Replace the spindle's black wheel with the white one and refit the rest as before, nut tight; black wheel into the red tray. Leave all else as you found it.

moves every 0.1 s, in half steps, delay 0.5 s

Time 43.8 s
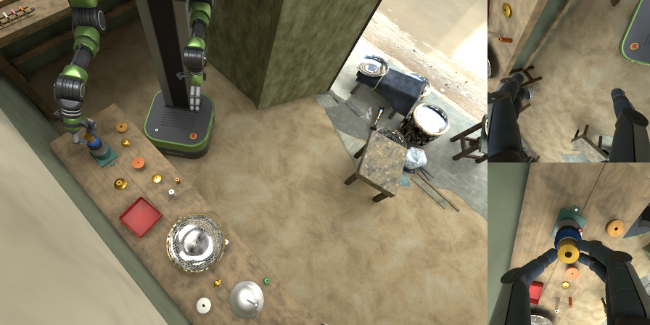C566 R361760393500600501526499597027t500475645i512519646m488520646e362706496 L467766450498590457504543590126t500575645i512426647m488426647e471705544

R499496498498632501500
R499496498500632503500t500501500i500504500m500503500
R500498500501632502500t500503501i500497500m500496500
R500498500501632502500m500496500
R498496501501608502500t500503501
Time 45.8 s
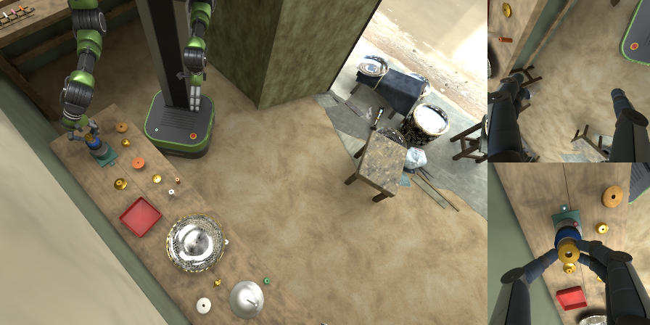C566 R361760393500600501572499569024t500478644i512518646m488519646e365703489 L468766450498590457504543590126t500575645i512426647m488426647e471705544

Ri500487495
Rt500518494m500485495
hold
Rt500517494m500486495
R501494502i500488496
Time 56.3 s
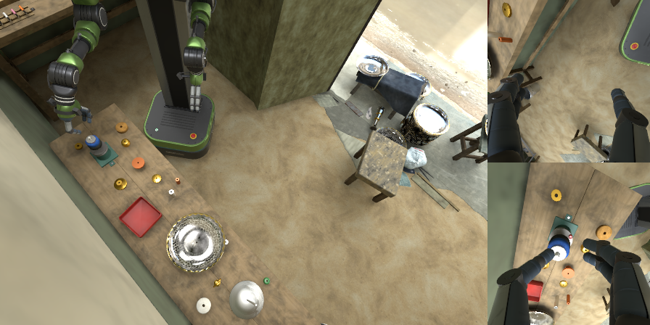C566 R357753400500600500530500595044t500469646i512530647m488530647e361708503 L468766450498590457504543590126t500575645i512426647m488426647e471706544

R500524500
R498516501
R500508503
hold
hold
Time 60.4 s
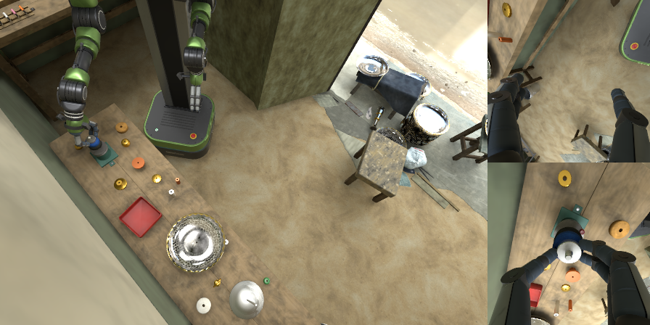C566 R361765393500600499527501596030t500475645i512523646m488523646e362706497 L468766450498590457504543590126t500575645i512426647m488426647e471705544

R466466564500508500500
R453498589502514499500
R449532597502516499500
R454566590500518500500
R461598577501518502500
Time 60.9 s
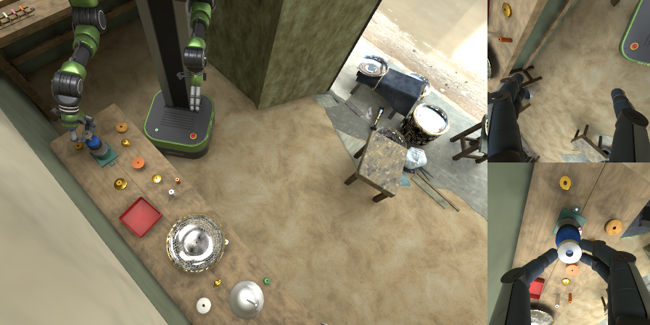C566 R360755394500600499527501596030t500476645i512523646m488523646e362706497 L468766450498590457504543590126t500575645i512426647m488426647e471705544

R467618563501518502500
R471628557501518502500
R474630552500516500500
R477626547500514500500
R482618537500510500500
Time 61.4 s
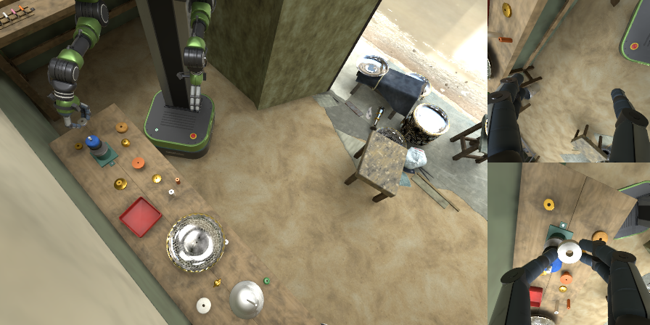C566 R351758410500600499536501593030t500476645i512523646m488523646e360710511 L468766450498590457504543590126t500575645i512426647m488426647e471705544

R488608523498506501500
R495592512
R500574506
R500550503
R501532502
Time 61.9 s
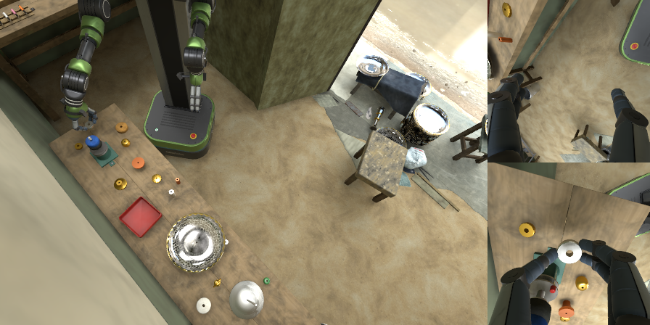C566 R346784421500600500547500588030t500476645i512523646m488523646e360711520 L468766450498590457504543590126t500575645i512426647m488426647e471706544

R501514502
hold
hold
R500504503
hold
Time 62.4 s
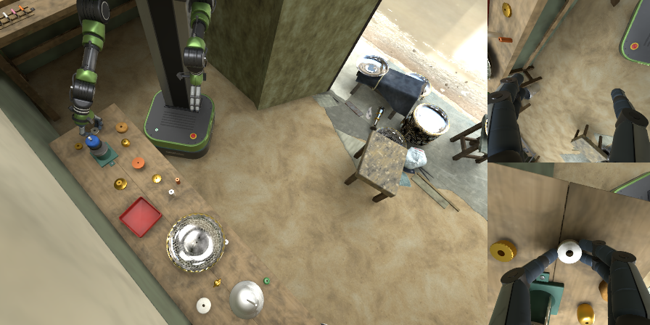C566 R345801423500600500548500588030t500476645i512523646m488523646e360711517 L468766450498590457504543590126t500575645i512426647m488426647e471706544

hold
R500500503t500507499i500495499m500495499
R500498503t500502500i500498500m500498500
R500496503t500499500i500501500m500501500
R500494503t500498500i500502500m500502500
R500484503t500497500i500503500m500503500
R501470502t500496500i500504500m500504500
R501446502i500504500m500504500
R503424500t500497500i500504500m500504500
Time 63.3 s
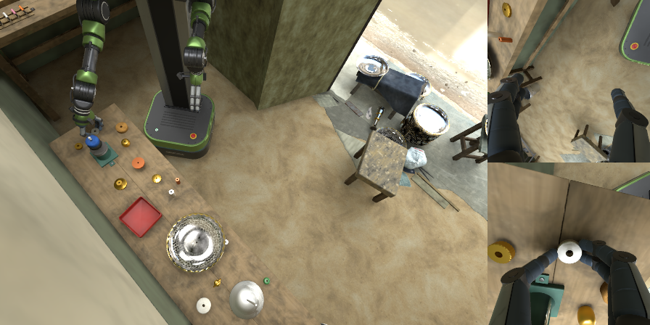C566 R345802422500600500548500588030t500476645i512523646m488523646e360710516 L468766450498590457504543590126t500575645i512426647m488426647e471706544

R508404491500496500500t500491500i500510500m500510500
R513390478500492500500
R519378464500488500500t500493500
R524372455500486500500
R528368449502484499500
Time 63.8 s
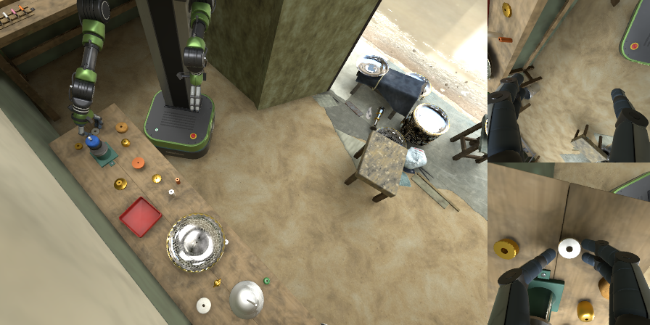C566 R345798423500600500548500588039t500471645i512528646m488527646e360711518 L468766450498590457504543590126t500575645i512426647m488426647e471706544

R531370444502482499500
R536386437502482499500
R543406425500482500500
R550440411500482500500
R553472403500484500500
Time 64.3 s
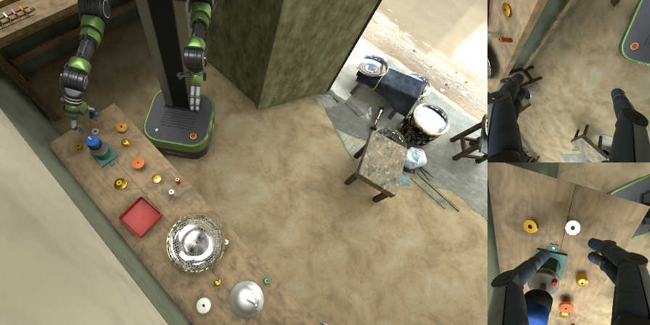C566 R347776418499600499544501590057t500462645i512537646m488537646e360711520 L468766450498590457504543590126t500575645i512426647m488426647e471706544

R544516422500488500500
R529550451499492498500
R513572481
R505578496
R501562502
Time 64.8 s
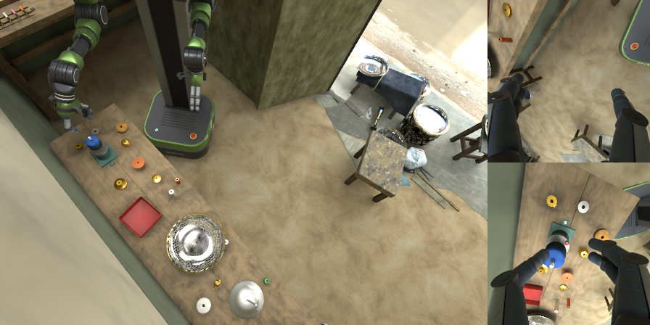C566 R355754404500600500532500595058t500462645i512537646m488537646e361709506 L468766450498590457504543590126t500575645i512426647m488426647e471706544

R500546503
hold
hold
hold
Rt500504500i500496500m500496500
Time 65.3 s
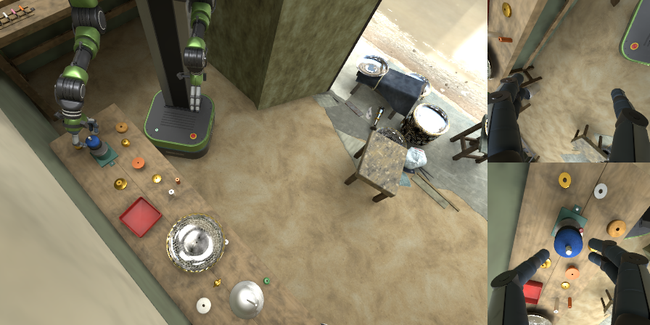C566 R361763393500600500526500596058t500462645i512537646m488537646e362706496 L468766450498590457504543590126t500575645i512426647m488426647e471705544

Rt500505500i500495500m500495500
R500500503
Rt500505500i500495500m500495500
Rt500505500i500495500m500496500
Rt500499500m500496500
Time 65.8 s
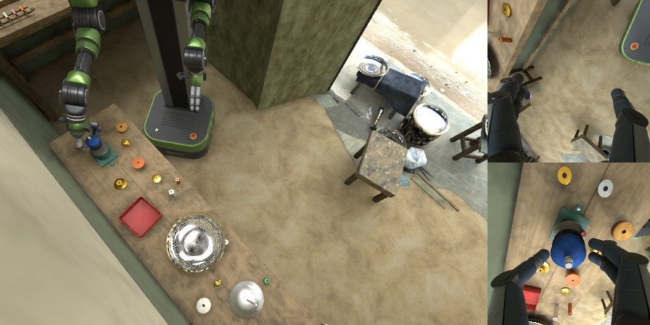C566 R361769393500600500526500596058t500462645i512537646m488537646e362706496 L468766450498590457504543590126t500575645i512426647m488426647e471705544

Rt500499500i500501500m500499500
Rt500504499i500498500m500498500
Rt500509498i500496499m500496499
Rt500512498i500492499m500494499
Ri500493499m500494499
